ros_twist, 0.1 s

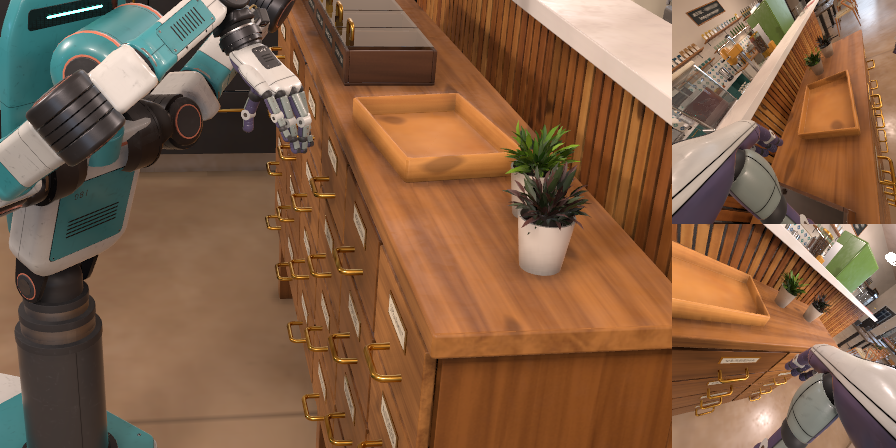R 479 62 1023, -1 0 -100, 100 0 -1, 93, tips 15 -10 122, 21 103 119, 4 105 123, -13 105 119, -28 101 98. L 336 507 1181, 0 0 -100, -100 0 0, 93, tips 15 10 122, 21 -103 119, 4 -105 123, -13 -106 119, -28 -102 98. Camera 1419 -1093 1572, -52 74 -42, 80 60 4

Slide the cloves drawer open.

right_twist: {linear: {x: 0.000, y: 0.000, z: -0.023}, angular: {x: 0.00, y: 0.00, z: 0.00}}
right_gripper: {position: 0.093}
right_thumb: {thumb_x: 0.000, thumb_y: 0.000, thumb_z: 0.000}
right_index: {index_x: 0.000, index_y: 0.000, index_z: 0.000}
right_middle: {middle_x: 0.000, middle_y: 0.000, middle_z: 0.000}
right_ring: {ring_x: 0.000, ring_y: 0.000, ring_z: 0.000}
right_little: {little_x: 0.000, little_y: 0.000, little_z: 0.000}
left_twist: {linear: {x: 0.003, y: 0.002, z: -0.002}, angular: {x: 0.00, y: 0.00, z: 0.00}}
left_gripper: {position: 0.093}
left_thumb: {thumb_x: 0.000, thumb_y: 0.000, thumb_z: 0.000}
left_index: {index_x: 0.000, index_y: 0.000, index_z: 0.000}
left_middle: {middle_x: 0.000, middle_y: 0.000, middle_z: 0.000}
left_ring: {ring_x: 0.000, ring_y: 0.000, ring_z: 0.000}
left_little: {little_x: 0.000, little_y: 0.000, little_z: 0.000}
